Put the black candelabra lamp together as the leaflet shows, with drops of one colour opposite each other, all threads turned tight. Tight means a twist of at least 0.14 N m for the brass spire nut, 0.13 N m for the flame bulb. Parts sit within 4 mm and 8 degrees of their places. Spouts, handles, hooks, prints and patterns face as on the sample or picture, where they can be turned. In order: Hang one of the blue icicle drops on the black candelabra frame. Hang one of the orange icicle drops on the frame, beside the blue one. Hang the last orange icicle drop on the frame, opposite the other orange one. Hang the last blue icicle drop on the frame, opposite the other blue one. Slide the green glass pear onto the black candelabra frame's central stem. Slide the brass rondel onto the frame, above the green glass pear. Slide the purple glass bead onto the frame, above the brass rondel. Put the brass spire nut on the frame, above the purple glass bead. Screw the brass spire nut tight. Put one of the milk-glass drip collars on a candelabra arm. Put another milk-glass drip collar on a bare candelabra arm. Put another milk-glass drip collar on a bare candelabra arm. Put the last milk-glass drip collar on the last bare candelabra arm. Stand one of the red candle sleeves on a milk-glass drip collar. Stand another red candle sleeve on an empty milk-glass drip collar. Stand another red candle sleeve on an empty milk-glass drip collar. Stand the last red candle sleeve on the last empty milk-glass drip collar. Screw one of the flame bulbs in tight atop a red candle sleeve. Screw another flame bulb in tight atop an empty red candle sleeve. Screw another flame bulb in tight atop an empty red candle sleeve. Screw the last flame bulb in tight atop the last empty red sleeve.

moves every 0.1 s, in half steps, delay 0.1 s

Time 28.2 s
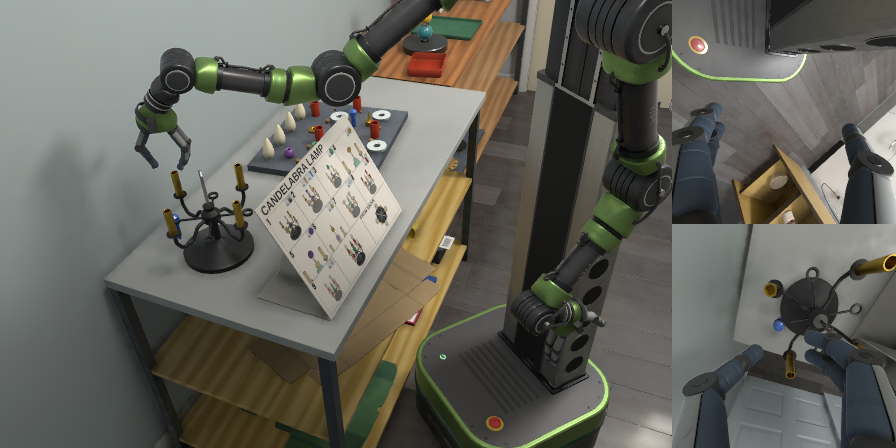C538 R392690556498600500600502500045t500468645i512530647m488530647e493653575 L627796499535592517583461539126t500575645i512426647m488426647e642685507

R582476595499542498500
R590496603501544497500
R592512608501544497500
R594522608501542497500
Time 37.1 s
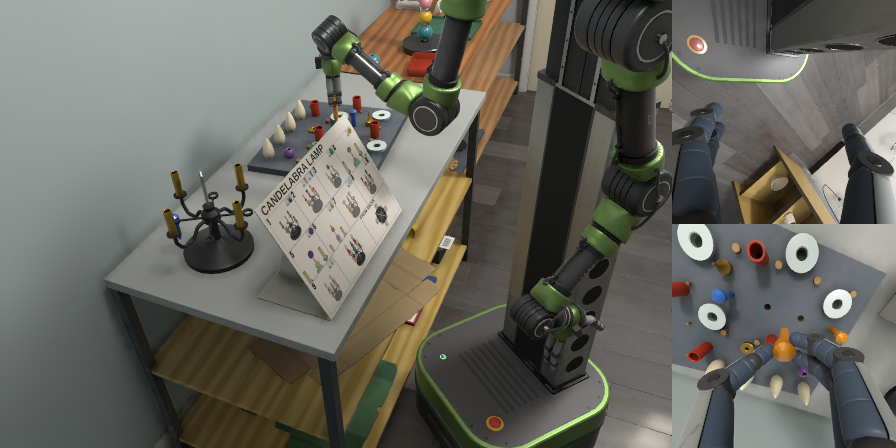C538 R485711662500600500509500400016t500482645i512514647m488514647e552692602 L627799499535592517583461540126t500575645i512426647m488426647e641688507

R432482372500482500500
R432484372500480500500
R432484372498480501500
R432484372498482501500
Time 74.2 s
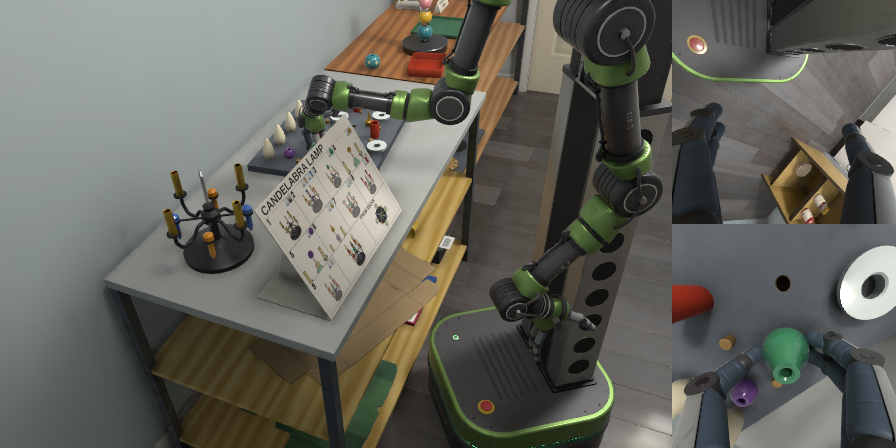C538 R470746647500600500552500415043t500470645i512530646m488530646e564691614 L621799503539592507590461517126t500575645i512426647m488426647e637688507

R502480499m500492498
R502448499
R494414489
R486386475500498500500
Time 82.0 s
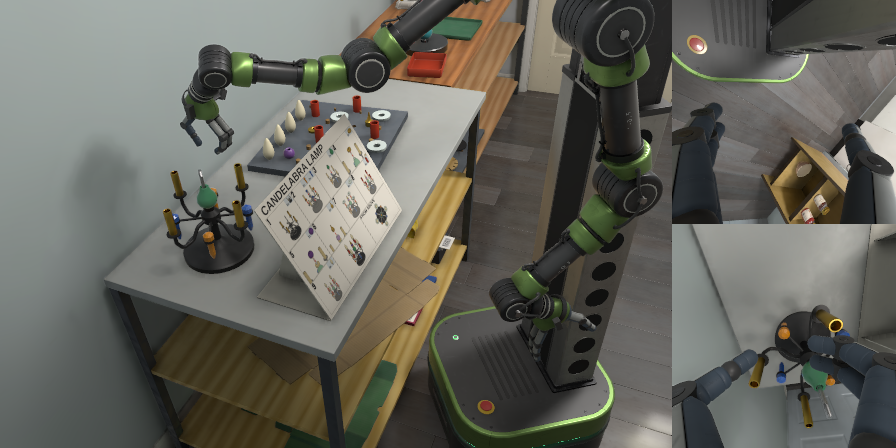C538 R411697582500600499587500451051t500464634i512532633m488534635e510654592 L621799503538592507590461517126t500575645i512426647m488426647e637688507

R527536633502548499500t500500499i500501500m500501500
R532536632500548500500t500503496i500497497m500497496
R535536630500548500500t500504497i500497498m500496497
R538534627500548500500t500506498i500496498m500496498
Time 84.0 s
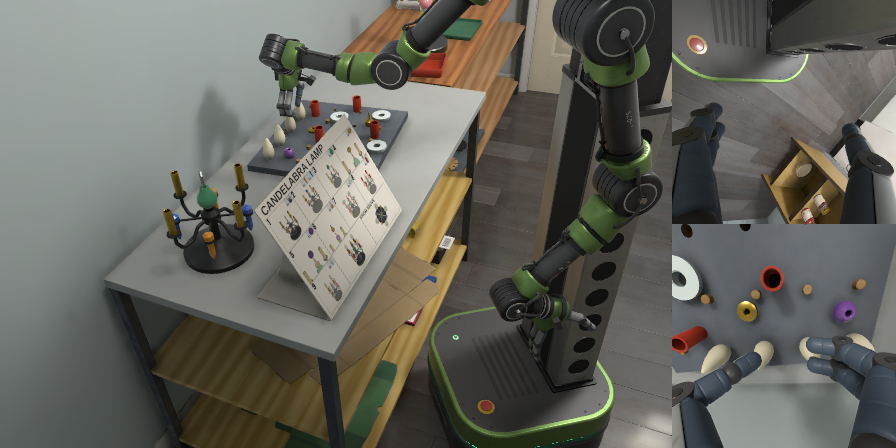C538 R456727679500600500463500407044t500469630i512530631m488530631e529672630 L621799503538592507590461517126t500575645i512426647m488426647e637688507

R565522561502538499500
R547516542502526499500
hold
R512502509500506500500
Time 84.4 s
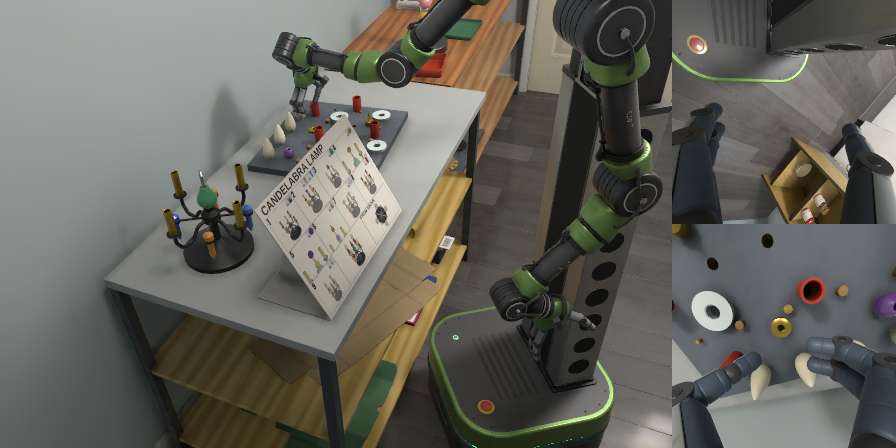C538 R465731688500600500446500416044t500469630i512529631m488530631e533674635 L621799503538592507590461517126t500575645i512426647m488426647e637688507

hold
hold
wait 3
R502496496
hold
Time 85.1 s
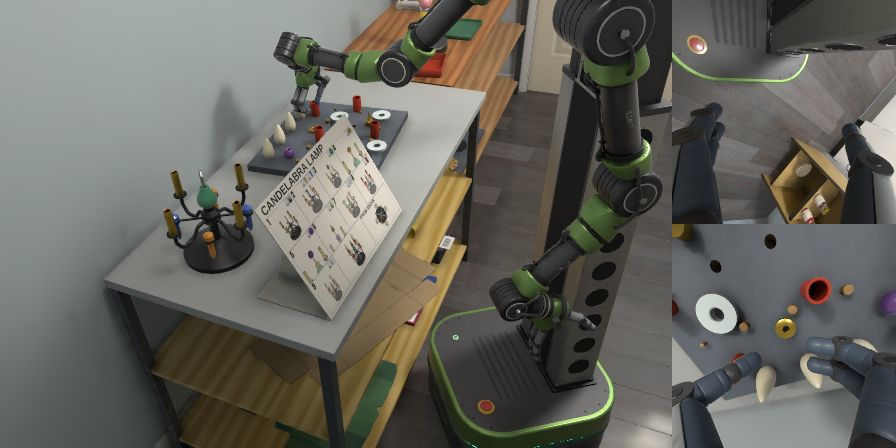C538 R466732689500600500444500417044t500469630i512529631m488530631e533674635 L621799503538592507590461517126t500575645i512426647m488426647e637688507

hold
hold
R502520496
R502544496
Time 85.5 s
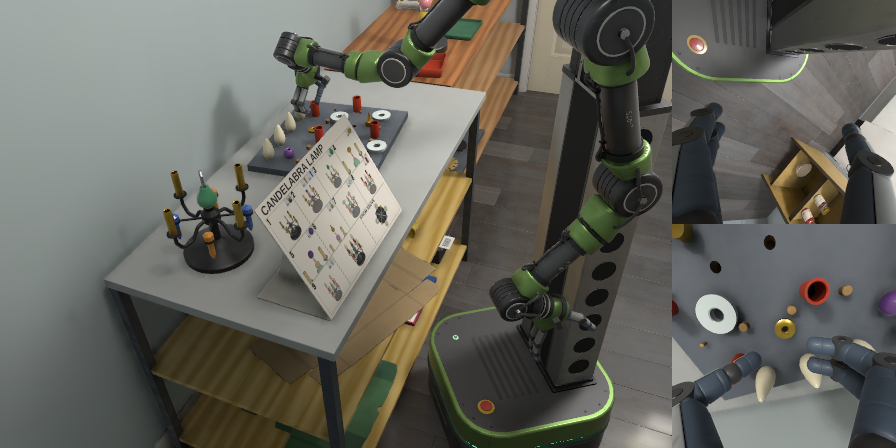C538 R466731689500600500444500417044t500469630i512530631m488530631e534674635 L621799503539592507590461517126t500575645i512426647m488426647e637688507

R502568496
R502578499
R502576499
R502568499
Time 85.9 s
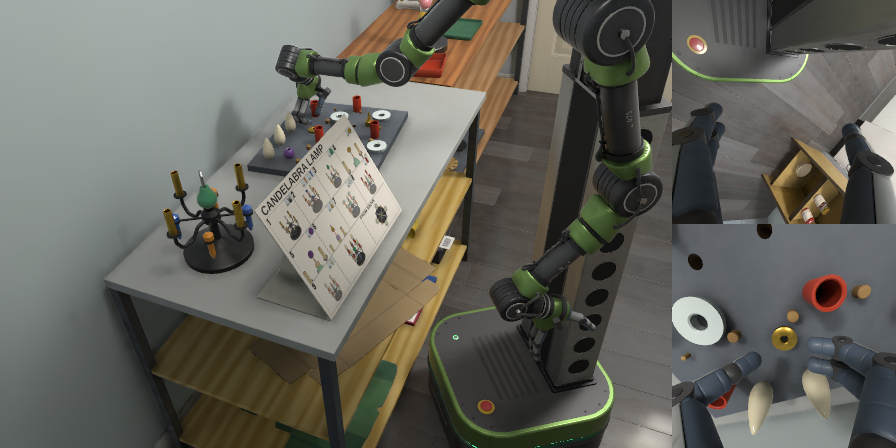C538 R466743689500600500444500417044t500469630i512530631m488530631e533673636 L621799503538592507590461517126t500575645i512426647m488426647e637688507

R502550499
R502534499
R503518498
hold
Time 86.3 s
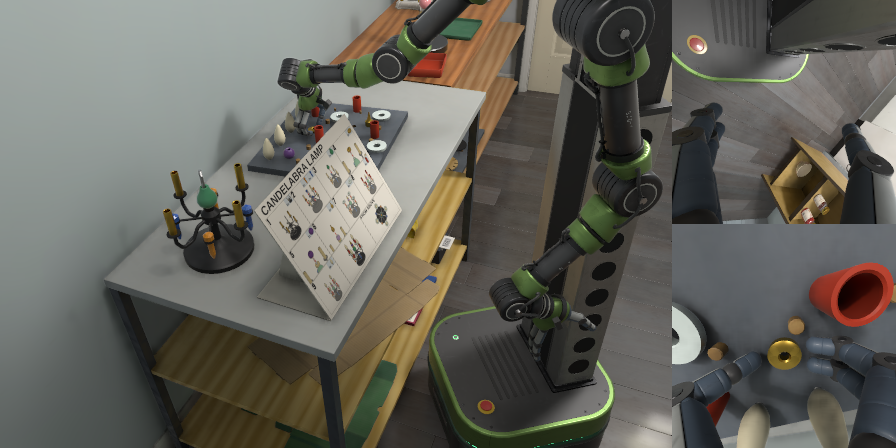C538 R466751689500600500444500417044t500469630i512530631m488530631e530671637 L621799503538592507590461517126t500575645i512426647m488426647e637688507

hold
hold
R502502499t500504500i500496500m500495500
R502502499500502500500t500505500i500495500
Ri500495500m500495500
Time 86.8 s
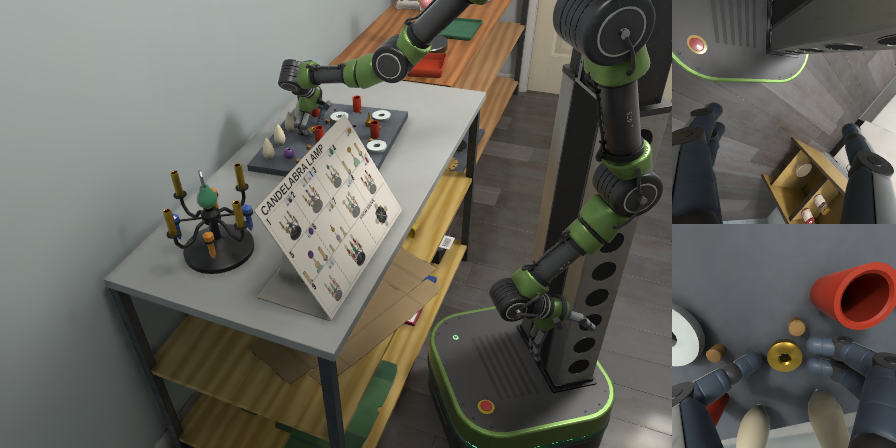C538 R466752689500600500444500417043t500469629i512529631m488529631e530671637 L621799503538592507590461517126t500575645i512426647m488426647e637688507

Rt500505500i500495500m500495500
Rt500505500i500495500m500495500
Ri500495500m500495500
Rt500505501i500495500m500495500
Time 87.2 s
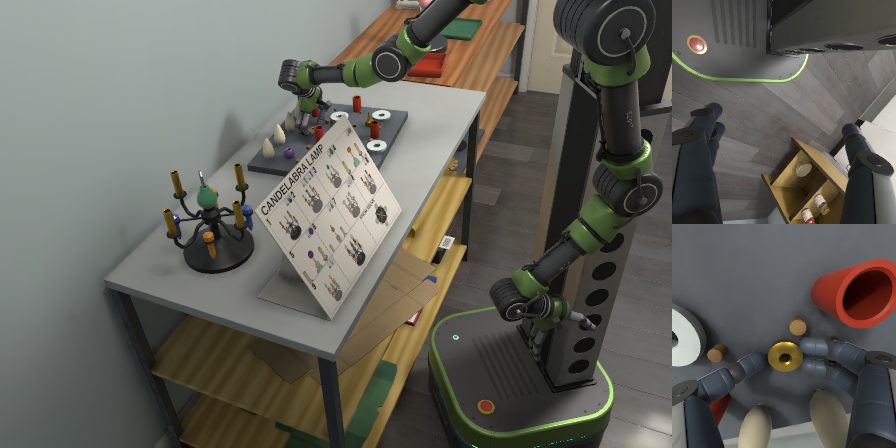C538 R466752689500600500443501418032t500474629i512523631m488523631e530671637 L621799503538592507590461517126t500575645i512426647m488426647e637688507

Rt500500501i500495500m500495500
Rt500501500i500499500m500499500
Rt500503498i500499498m500499498
Rt500506497i500497498m500498498
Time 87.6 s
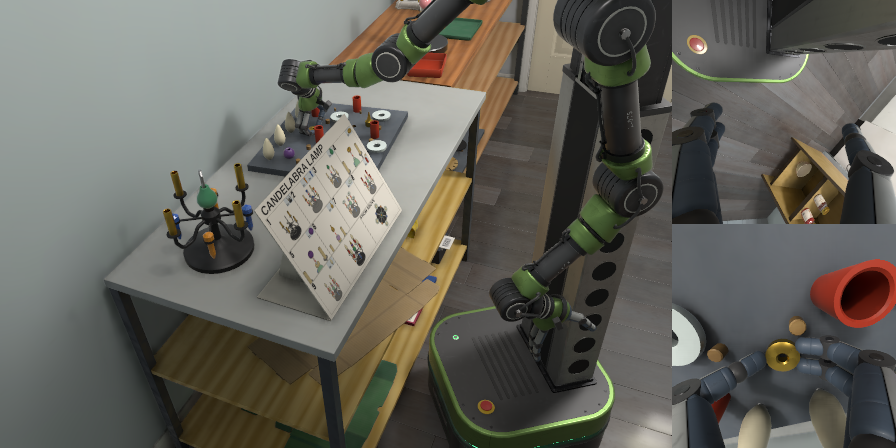C538 R466751689500600500443501418028t500474630i512519631m488519631e530671637 L621799503538592507590461517126t500575645i512426647m488426647e637688507

Rt500507497m500497498
hold
hold
R503486498t500505499m500496499
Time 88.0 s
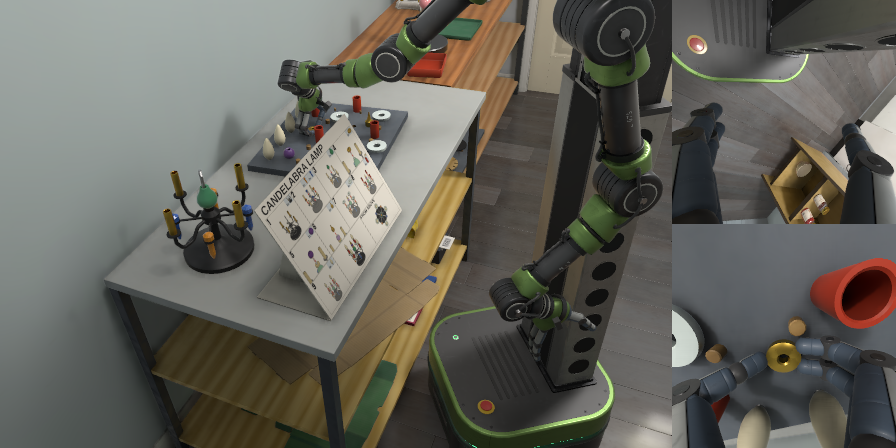C538 R466752689500600500443500418027t500476628i512520630m488520630e530671637 L621799503538592507590461517126t500575645i512426647m488426647e637688507

R502470496
R498436494
R490412487501496502500
R470410465500484500500
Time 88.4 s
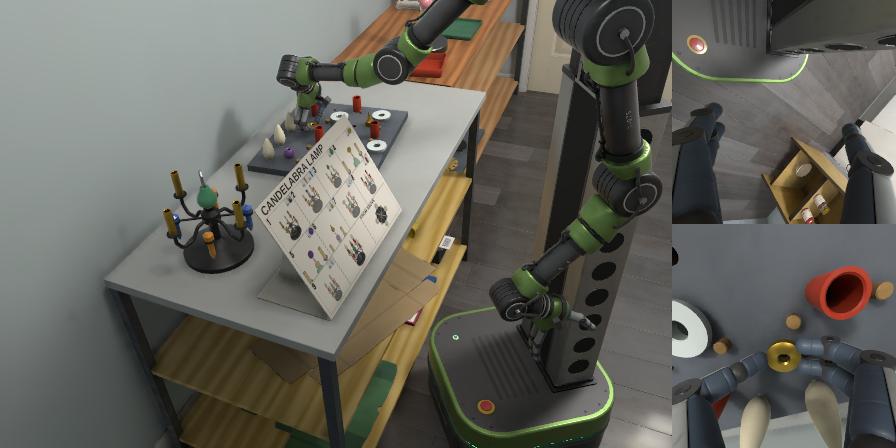C538 R466746688500600500443500418027t500476629i512520631m488519631e531672636 L621799503539592507590461517126t500575645i512426647m488426647e637688507

R447424442500468500500
R427440422500458500500
R417448413500454500500
R414452405500452500500
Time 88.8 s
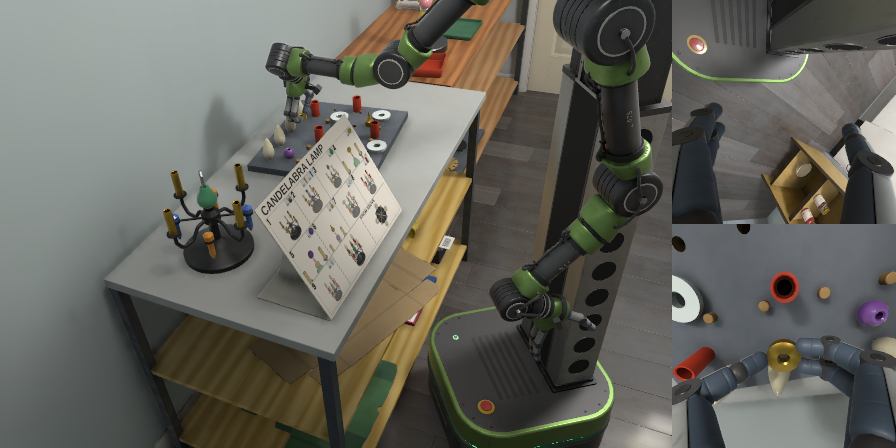C538 R459735681500600500455500411027t500476629i512520631m488519631e530673632 L621799503538592507590461517126t500575645i512426647m488426647e637688507

R416454401500452500500
R419454396500452500500
R422454393500452500500
R426454388498452501500
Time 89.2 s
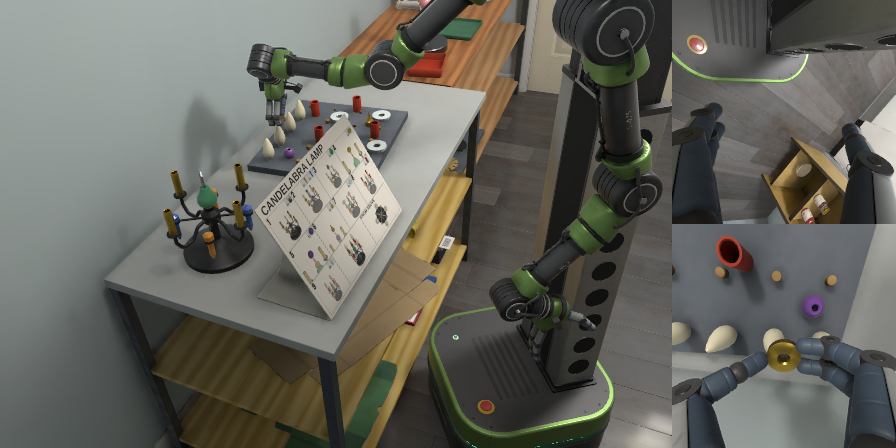C538 R444728665500600500482500402027t500476629i512520631m488519631e524670625 L621799503539592507590461517126t500575645i512426647m488426647e637688507

R429454386498452501500
R432452380498452501500
R437452379500452500500
R442452376501452502500
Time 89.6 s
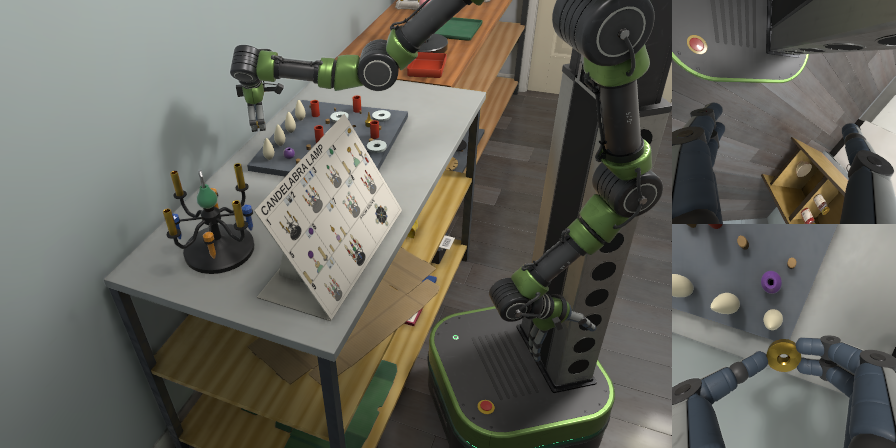C538 R432720646500600500509500400027t500476629i512520631m488519631e519666618 L621799503539592507590461517126t500575645i512426647m488426647e637688507

R447454376500454503500
R452454373498454501500
R456454372498454501500
R459452369500454500500
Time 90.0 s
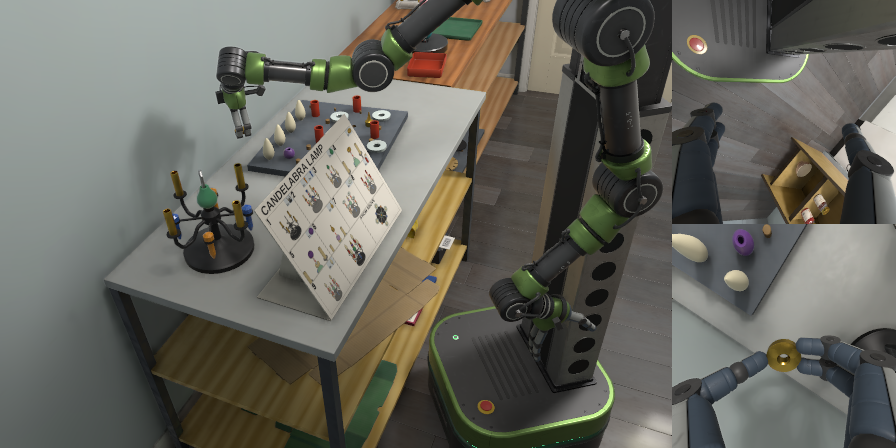C538 R421712623500600500539500408027t500476629i512520631m488519631e515662609 L621799503539592507590461517126t500575645i512426647m488426647e637688507

R464454369500456500500
R470452366498456501500
R474454366498456501500
R480452366498456501500
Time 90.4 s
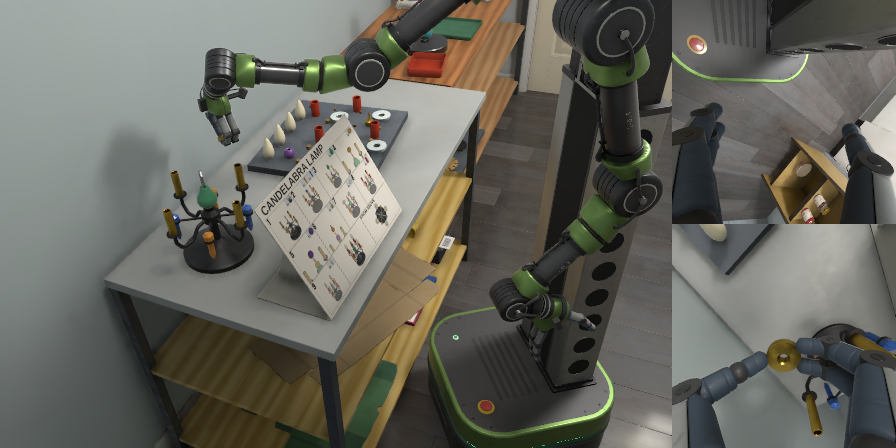C538 R415704601500600500561500421027t500476629i512520631m488519631e511657600 L621799503539592507590461517126t500575645i512426647m488426647e637688507

R481454365500456500500
R487452366500458500500
R491454365500458500500
R496454364498458501500
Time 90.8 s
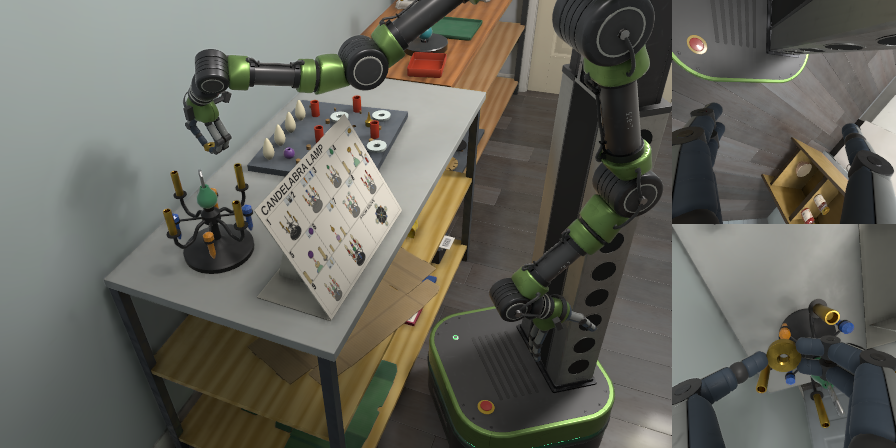C538 R411697578500600501579500439027t500476629i512520631m488519631e509651590 L621799503539592507590461517126t500575645i512426647m488426647e637688507

R498456367498458501500
R501472388498466501500
R503492416498474501500
R503502452
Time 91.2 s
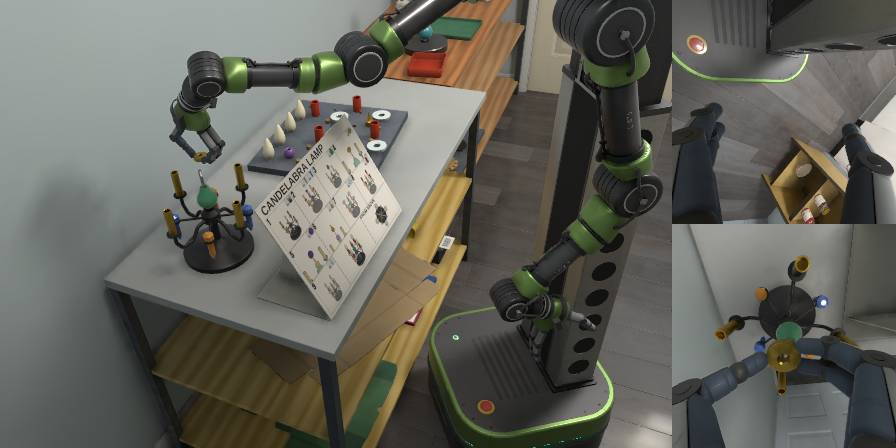C538 R411691557500600500591500458027t500476629i512520631m488519631e507645581 L621799503538592508590461517126t500575645i512426647m488426647e637688507

R501504479
hold
R502498499500498500500
hold
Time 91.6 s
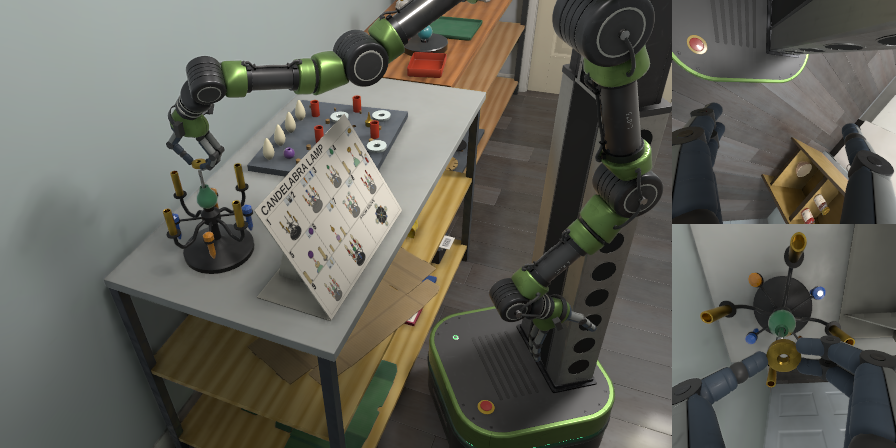C538 R411692553500600500592500462027t500476629i512520631m488519631e507643578 L621799503538592507590461517126t500575645i512426647m488426647e637688507

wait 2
R502498503
hold
R501502504
R499506506
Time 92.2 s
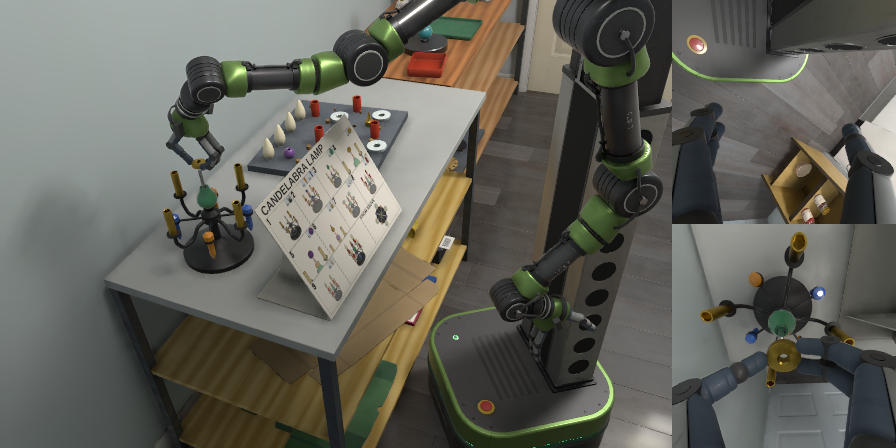C538 R411692553500600500593500463027t500476629i512520631m488519631e507643578 L621799503538592508590461517126t500575645i512426647m488426647e637688507

R498510507500502500500
R499514506
R500516503
R501518502
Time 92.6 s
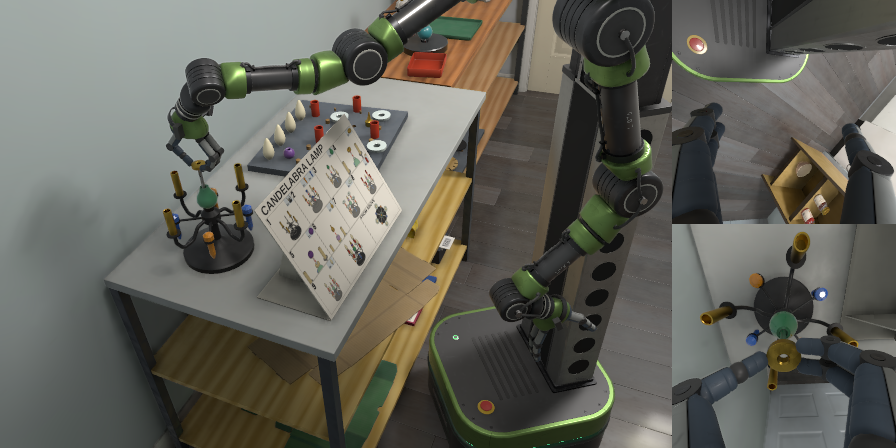C538 R410693554500600500593500462027t500476629i512520631m488519631e507642578 L621799503538592508590461517126t500575645i512426647m488426647e637688507

R501524502
R501534502
R504546502
R503552500
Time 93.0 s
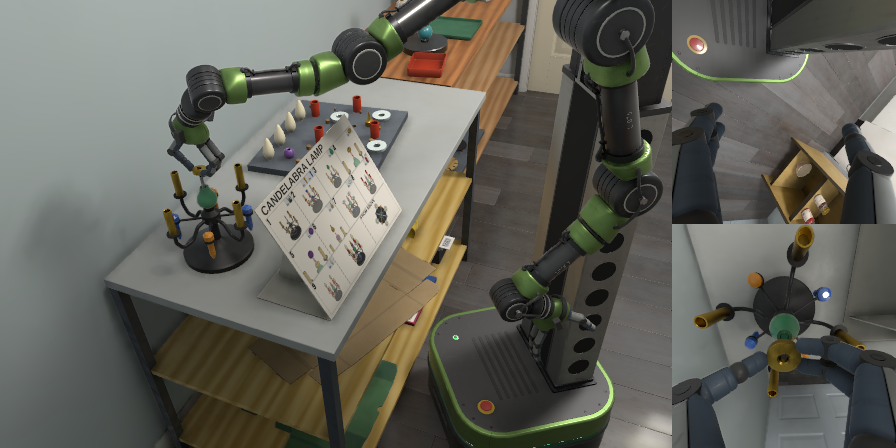C538 R410698554500600500592500462027t500476629i512520631m488519631e507642578 L621799503538592508590461517126t500575645i512426647m488426647e637688507

R503548500
R503536500
R503520500
hold
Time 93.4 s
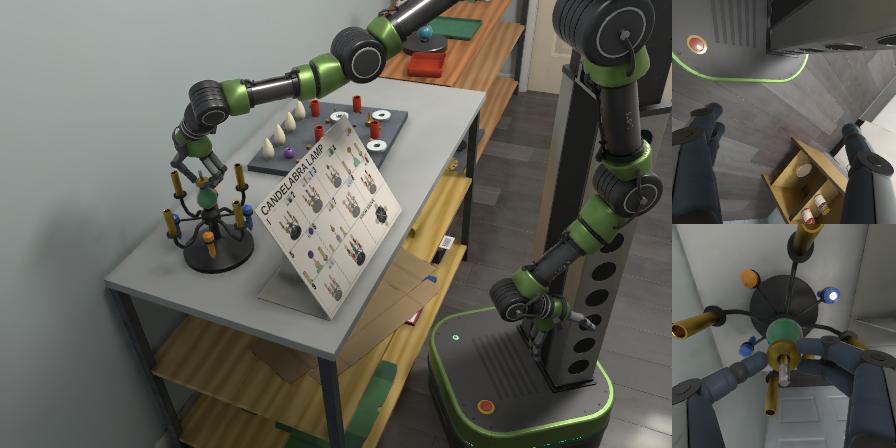C538 R410706554500600500592500462027t500476629i512520631m488519631e506641578 L621799503538592508590461517126t500575645i512426647m488426647e637688507

hold
R504498502
hold
hold
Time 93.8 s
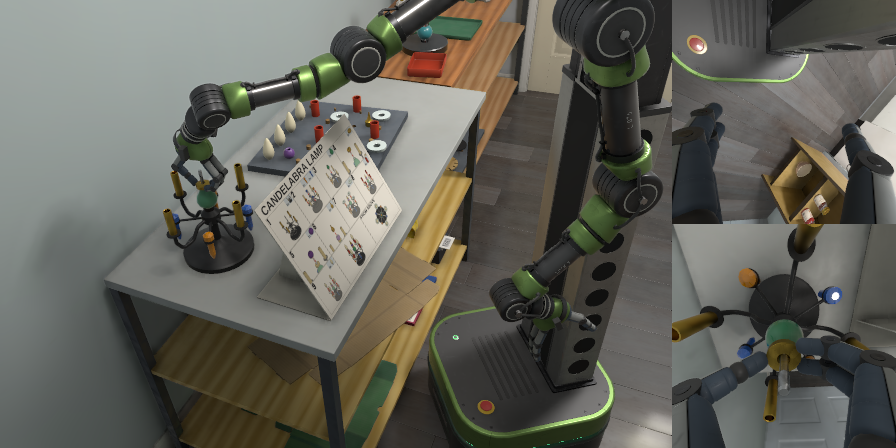C538 R410707554500600500592500462027t500476629i512520631m488519631e506641578 L621799503538592508590461517126t500575645i512426647m488426647e637688507

hold
Rt500502501i500498501m500498501
Rt500492510i500509510m500510510
Rt500473517i500531517m500532517
Rt500458516i500543515m500543515
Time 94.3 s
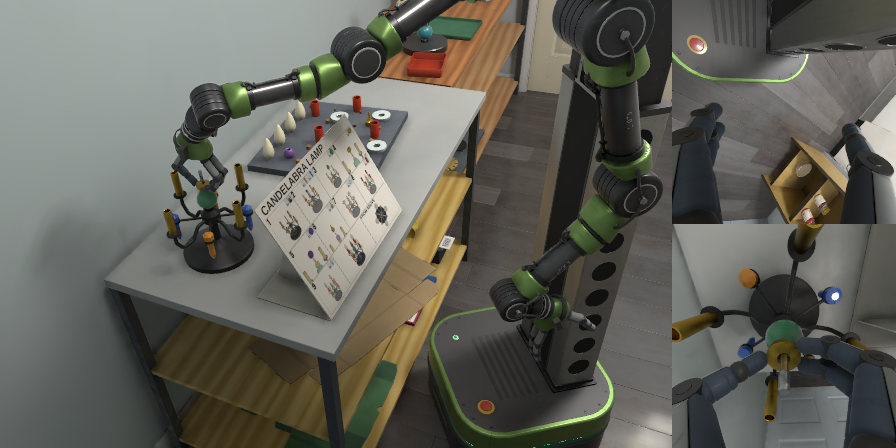C538 R410707554500600500592500462030t500475632i512521634m488521634e506641578 L621799503538592508590461517126t500575645i512426647m488426647e637688507

Rt500458506i500539506m500539506
Rt500474500i500523500
Ri500511499m500511499
Rt500496499i500508498m500508498
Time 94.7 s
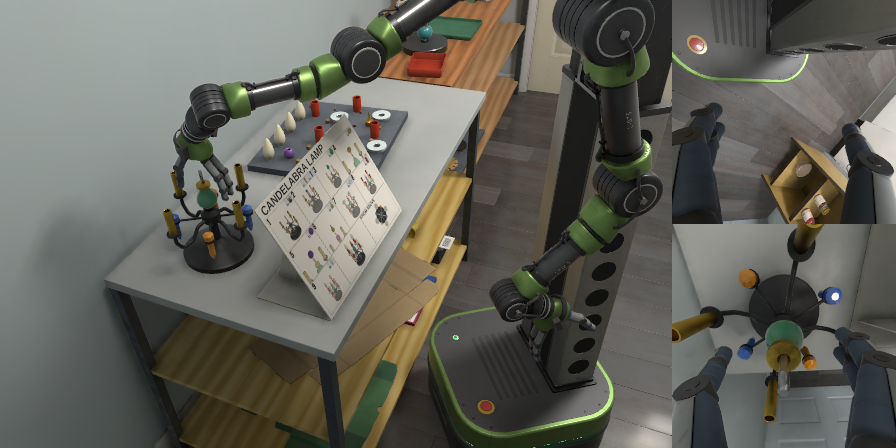C538 R410707554500600500592500462121t500429646i512566648m488566648e506641578 L621799503538592508590461517126t500575645i512426647m488426647e637688507

Ri500505499m500505499
R501482502t500508500i500493499m500492499
R501452502t500512500i500489500m500488500
R501424512500502500500t500512500i500489500m500489500
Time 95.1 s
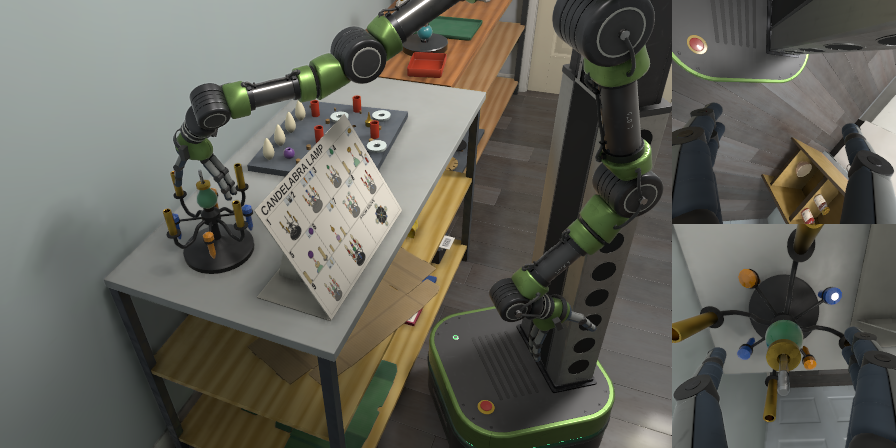C538 R410707554500600500592500462126t500425645i512573647m488573647e506641578 L621799503538592508590461517126t500575645i512426647m488426647e637688507

R502408529500506500500t500511499i500490499m500489499
R501426557500514500500t500511500i500489500m500489500
R501468590500522500500t500511500i500489500m500489500
R501510616500530500500t500512500i500488500m500488500
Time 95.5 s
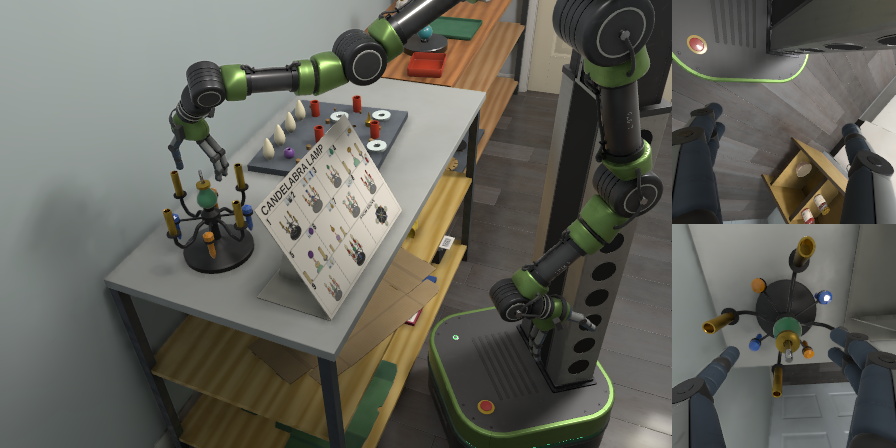C538 R410694557500600500591500459096t500442646i512556647m488555647e507644580 L621799503538592508590461517126t500575645i512426647m488426647e637688507

R501536628499534498500t500511500i500489500m500488500
R502542630500534500500t500511500i500489500m500488500
R511544631500534500500t500502500i500499500m500499500
R517542626500536500500t500506500i500496500m500496500
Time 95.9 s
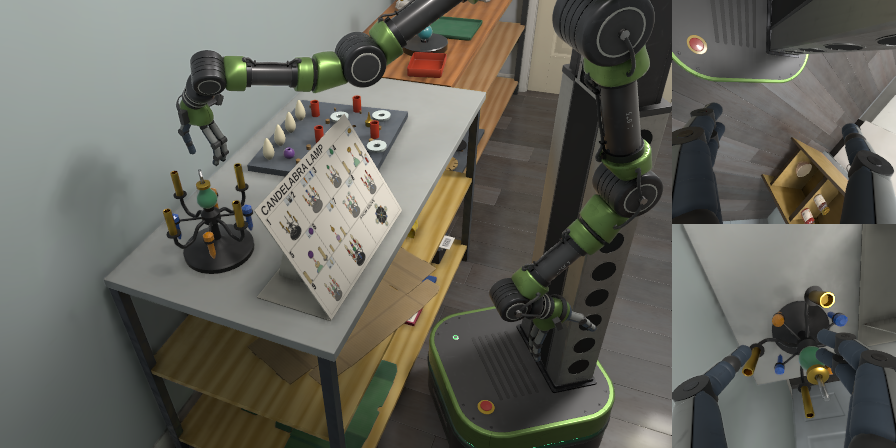C538 R409698577500600500582500443069t500456646i512543647m488541647e507649589 L621799503539592507590461517126t500575645i512426647m488426647e637688507

R524542623500540500500t500501500i500500499m500499500
R531540618500544500500t500504500i500496500m500496500
R537542616502546499500
R543542611502546499500t500503500i500498500
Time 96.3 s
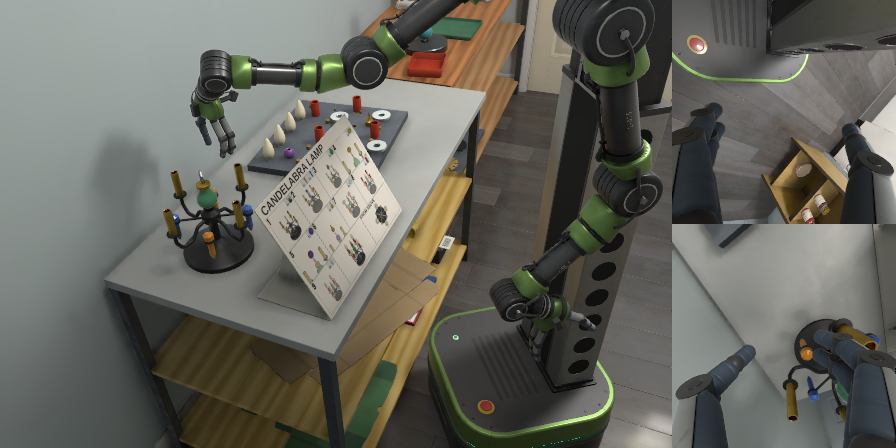C538 R412704595500600499570500429064t500459646i512541646m488539647e510655598 L621799503538592507590461517126t500575645i512426647m488426647e637688507

R549542609502546499500t500507499i500495500m500495500
R554540605500546500500t500501500i500498500m500499500
R558540601500546500500i500499500m500501500
R560536593500546500500m500502500
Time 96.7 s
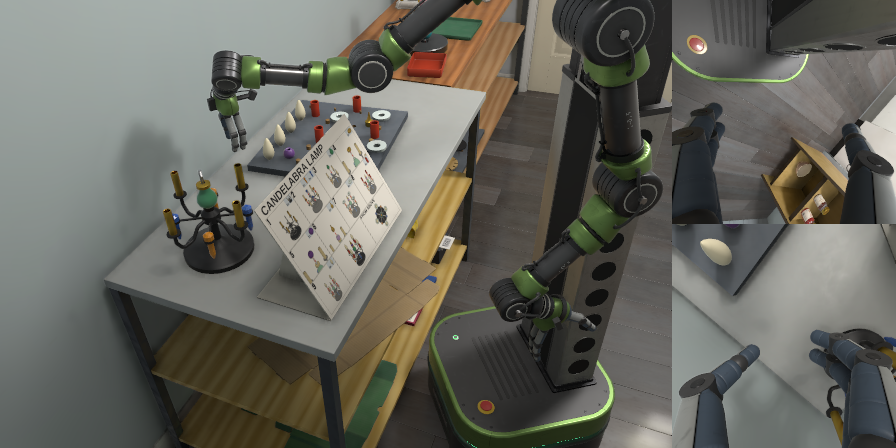C538 R420712616500600499546499411054t500465645i512536647m488535647e514661605 L621799503538592507590461517126t500575645i512426647m488426647e637688507

R561534585502546499500
R563532578502546499500
R564532572502546499500
R567532570500548500500
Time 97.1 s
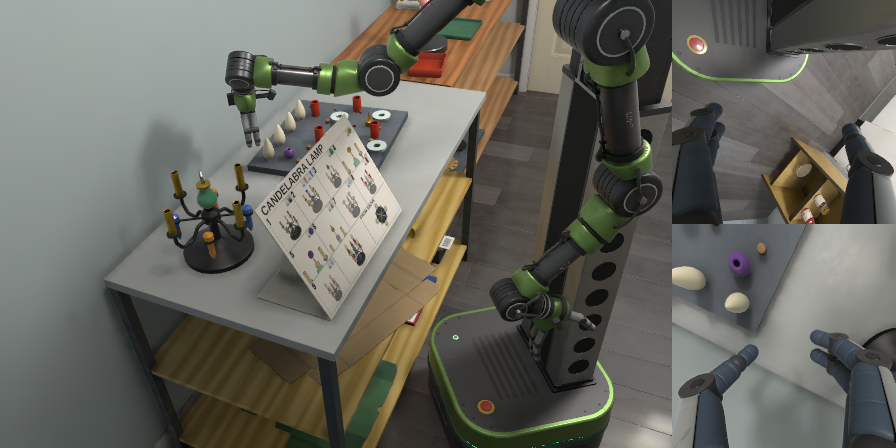C538 R429718631500600499521499402057t500462646i512537647m488537647e519667611 L621799503538592507590461517126t500575645i512426647m488426647e637688507

R568532569500548500500
R570532567500546500500
R571532566502546499500
R563534558502542499500
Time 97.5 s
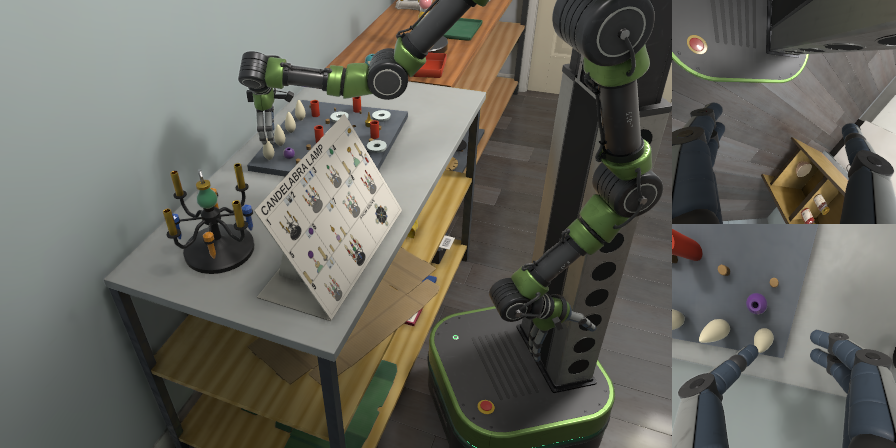C538 R439723641500600499497499400057t500462646i512537647m488537647e525672616 L621799503538592507590461517126t500575645i512426647m488426647e637688507

R550538545502532499500
R533534530500520500500
R518522514500510500500
hold
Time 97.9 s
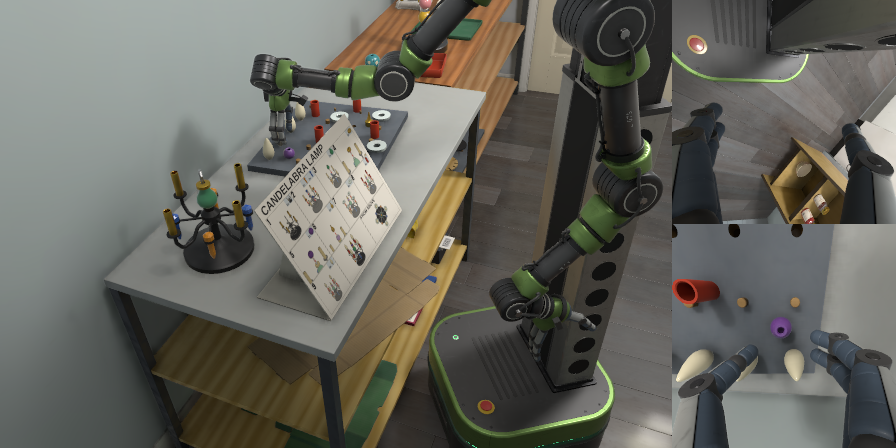C538 R449730651500600500474500404057t500462646i512537647m488537647e529675619 L621799503538592507590461517126t500575645i512426647m488426647e637688507

hold
hold
hold
R500522500t500505500i500495500m500495500
R499548498502500499500
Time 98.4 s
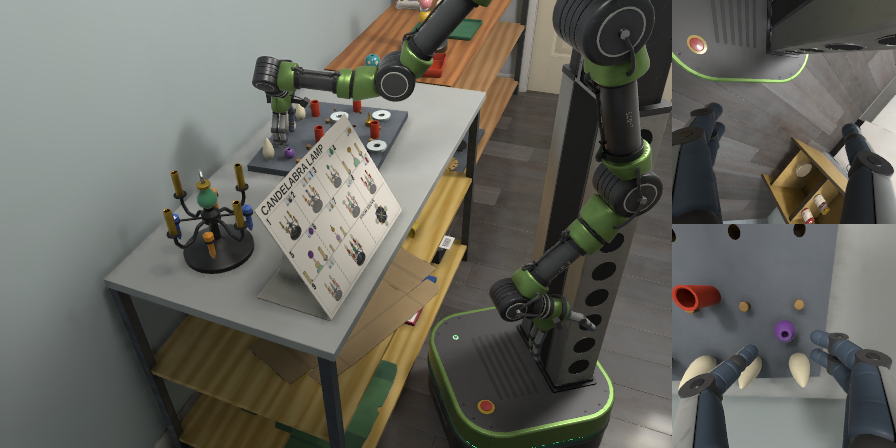C538 R450731652500600500472500404057t500462646i512537647m488537647e530675619 L621799503538592507590461517126t500575645i512426647m488426647e637688507

R499568498t500505500i500495500m500495500
R502570499t500505500i500495500m500495500
R502558499t500505500i500495500m500495500
R503540500t500506500i500495500m500495500
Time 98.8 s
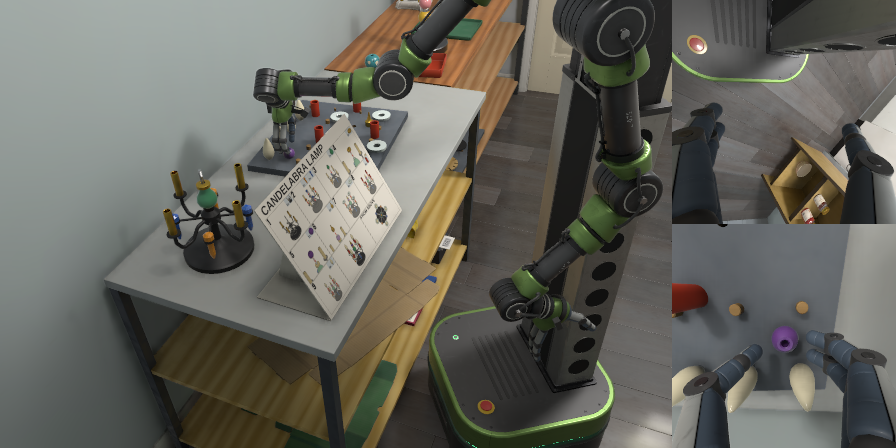C538 R449741652501600500472500404047t500468646i512531647m488532647e528674619 L621799503538592507590461517126t500575645i512426647m488426647e637688507

R502522499t500506500i500495500m500494500
Rt500506500i500495500m500494500
Rt500506500i500495500m500495500
Rt500506500i500495500m500494500
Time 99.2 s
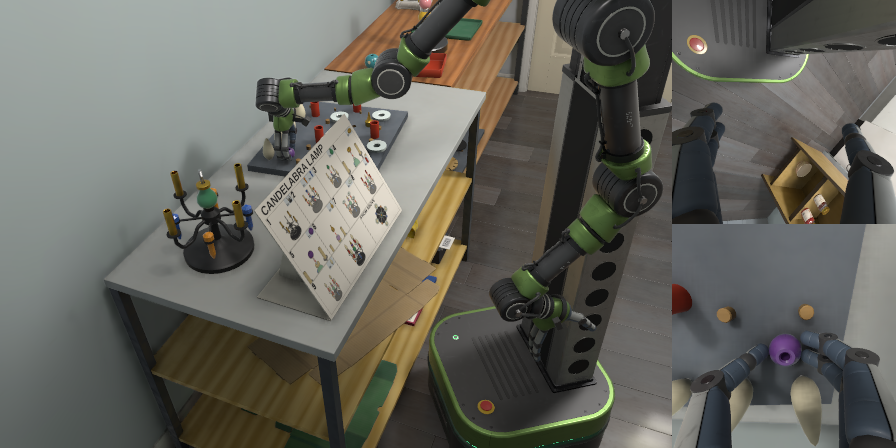C538 R449746652501600500472500404035t500474646i512526647m488526647e527673620 L621799503538592507590461517126t500575645i512426647m488426647e637688507

Rt500501500i500499500m500499500
Rt500504498i500497499m500496499
R503498500t500508497i500494498m500494498
Rt500511496i500492498m500492497
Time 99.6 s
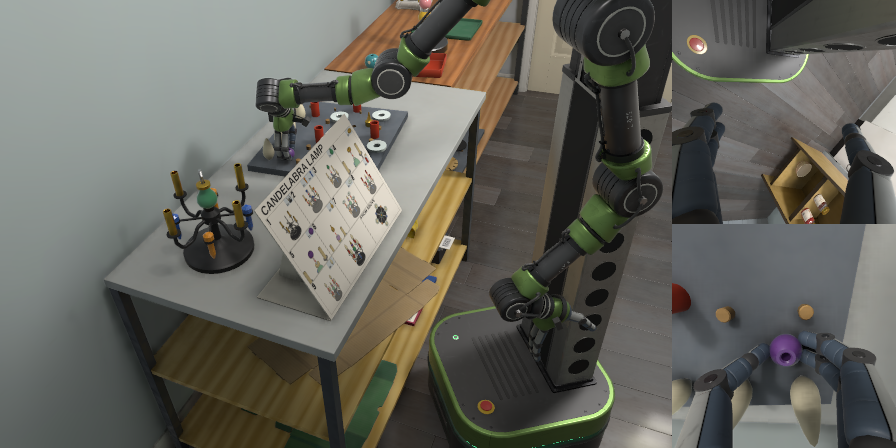C538 R449747652501600500472500404030t500477646i512524647m488523647e527673620 L621799503539592507590461517126t500575645i512426647m488426647e637688507

hold
Ri500492498m500492498
hold
hold
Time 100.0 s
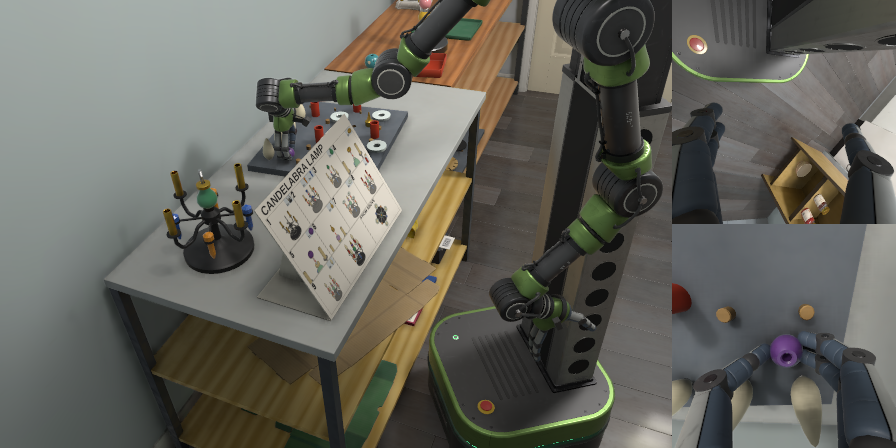C538 R449747652501600500472500404028t500478645i512523647m488523647e528674620 L621799503538592507590461517126t500575645i512426647m488426647e637688507

R500466497
R499434496
R489400486
R479386476500496500500
